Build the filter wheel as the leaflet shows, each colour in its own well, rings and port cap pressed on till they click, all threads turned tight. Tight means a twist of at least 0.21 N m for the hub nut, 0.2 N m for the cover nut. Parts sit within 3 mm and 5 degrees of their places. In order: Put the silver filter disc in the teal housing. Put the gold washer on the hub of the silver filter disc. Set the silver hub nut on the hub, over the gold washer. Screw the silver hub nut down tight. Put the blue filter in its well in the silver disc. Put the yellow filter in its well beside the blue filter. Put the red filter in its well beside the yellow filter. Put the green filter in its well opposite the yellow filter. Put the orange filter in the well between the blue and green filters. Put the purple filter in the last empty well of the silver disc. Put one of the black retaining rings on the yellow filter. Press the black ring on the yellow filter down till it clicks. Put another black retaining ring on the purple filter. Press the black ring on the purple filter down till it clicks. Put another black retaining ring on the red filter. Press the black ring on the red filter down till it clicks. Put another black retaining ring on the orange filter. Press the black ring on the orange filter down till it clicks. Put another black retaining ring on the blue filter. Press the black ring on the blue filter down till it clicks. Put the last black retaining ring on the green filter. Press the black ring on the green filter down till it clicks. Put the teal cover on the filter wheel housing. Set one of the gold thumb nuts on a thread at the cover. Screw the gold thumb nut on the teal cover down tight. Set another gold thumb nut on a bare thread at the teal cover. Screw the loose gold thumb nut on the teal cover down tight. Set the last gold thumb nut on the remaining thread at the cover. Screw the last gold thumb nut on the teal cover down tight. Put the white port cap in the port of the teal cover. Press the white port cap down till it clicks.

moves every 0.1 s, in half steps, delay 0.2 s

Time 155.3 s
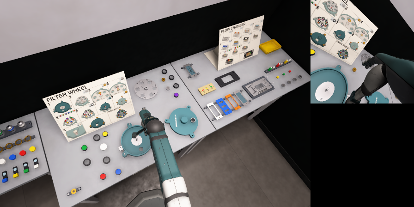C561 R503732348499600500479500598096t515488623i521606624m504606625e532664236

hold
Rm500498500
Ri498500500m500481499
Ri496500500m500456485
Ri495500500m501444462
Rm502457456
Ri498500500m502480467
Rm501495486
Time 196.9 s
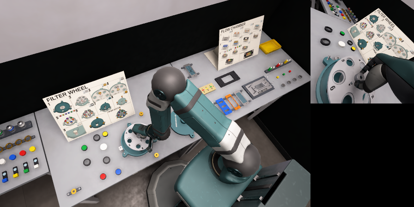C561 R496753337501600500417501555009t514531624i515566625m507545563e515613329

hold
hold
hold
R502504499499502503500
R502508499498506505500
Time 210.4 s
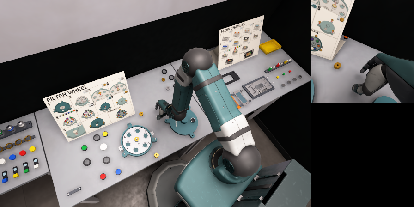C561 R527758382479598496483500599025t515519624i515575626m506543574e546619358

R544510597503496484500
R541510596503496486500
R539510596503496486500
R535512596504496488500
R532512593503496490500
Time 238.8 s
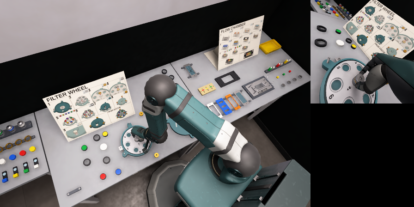C561 R494763337493599492426500567012t510528624i516565625m507545562e512623331

R503500501t502491500i499508500m500499505
Rt504494500i499509500m500499506
Ri499504500m500500506
R500500500502498499500t503499500i500501500m499500506
R499500498507488495500m499500506
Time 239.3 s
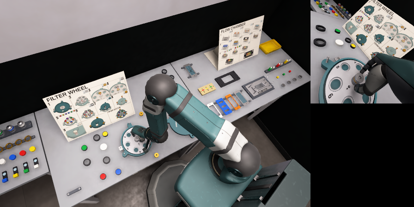C561 R494763337493599492426500567024t512520624i515574625m507544567e513623331

R499500496511476490500
R496500495521464486500m500500502
R496500495526456484500m500500501
R498500494531452485500
R497500492534450488500
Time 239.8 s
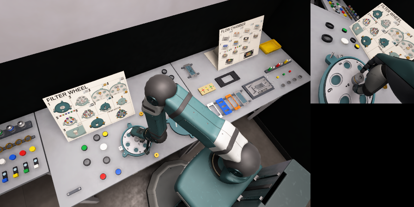C561 R494763337503600506411500546024t514520624i515574625m506544573e511622329

R499500492537450491500
R501502491538452493500
R503504490539454496500
R504504492540458500500
R502502495535468502500
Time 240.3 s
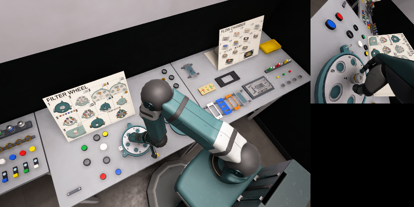C561 R494763336500591542400500501024t514520624i515574625m506543574e508627326

R503502497525478504500t501504500i500496500
R501502497513488502500
Ri500496500
Rt500503500i499496500
Rt500503501i500496500
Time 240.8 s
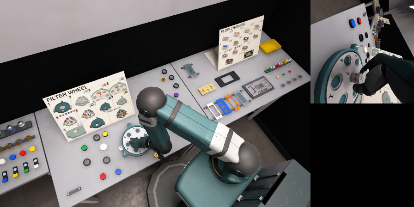C561 R494763336490581558402500482019t515523624i516571625m506543574e506633325

Ri500495500
Rt500503500i500495500
Rt500505500i500495500
Rt500501500i500499500
Rt501513497i502488496m500500499
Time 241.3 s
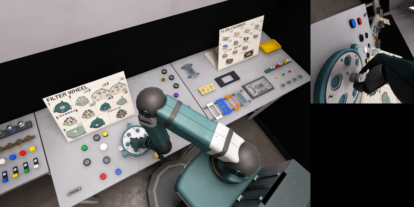C561 R494763336490581558402500482012t515527625i516565625m506544573e506633325

Rt502525492i504476491m500500497
Rt503534486i505468485
R500500500498502501500i505470486m500500497
R499498503482516498500t504533486i504469486m500500497
R498496505464532496500t505533486m500500497
R497494510461538497500m500500497
R498496511462540501500
